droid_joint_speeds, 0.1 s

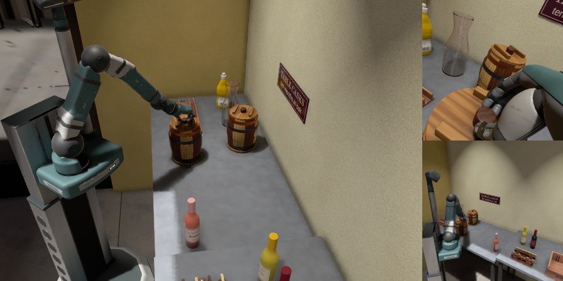R joints -74 24 119 -11 30, 188 558 233, -23 32 -92, 64 76 11, 21, tips 17 28 124, 24 64 125, 7 63 125. Torso joints 734. Base. Camera 1109 -609 1169, -44 68 -58, 83 55 1

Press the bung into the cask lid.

[0.00, -0.11, 0.02, 0.08, 0.00, 0.94, 0.000, 0.000, 0.000, 0.000, 0.000, 0.000, 0.000, 0.000, 0.000, 0.001, 0.000, 0.000, 0.00]
